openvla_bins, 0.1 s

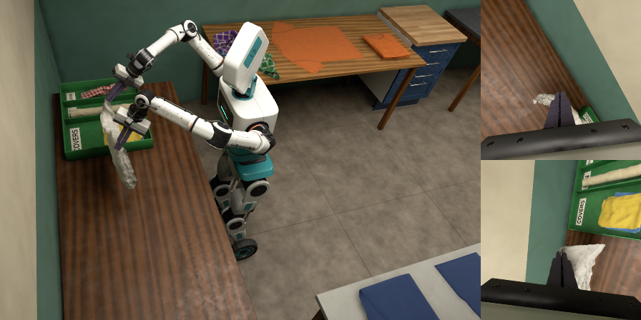R -591 -279 1711, -71 61 36, 63 30 72, 2. L -491 -56 1527, -54 65 53, -84 -45 -31, 2. Base. Camera 1606, 12 -66 -74

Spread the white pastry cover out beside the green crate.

128 129 130 128 128 128 0 128 129 129 121 138 137 2 128 128 128
